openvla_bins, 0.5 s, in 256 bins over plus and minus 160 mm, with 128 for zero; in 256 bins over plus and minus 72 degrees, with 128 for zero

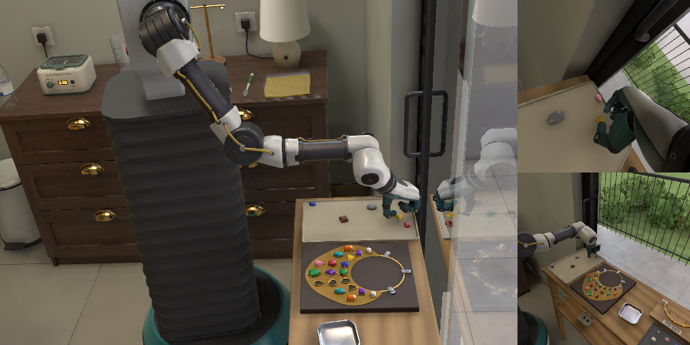R 375 114 1732, 10 84 54, 91 -30 30, 10, tips 18 30 106, 18 65 108, 6 43 74, -9 40 66, -22 39 60. Base. Camera 1086, -10 -83 -54

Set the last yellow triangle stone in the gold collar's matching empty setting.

129 135 133 128 130 128 27 128 128 128 128 128 128 128 128 128 128 128 128 128 128 128 128 128 128
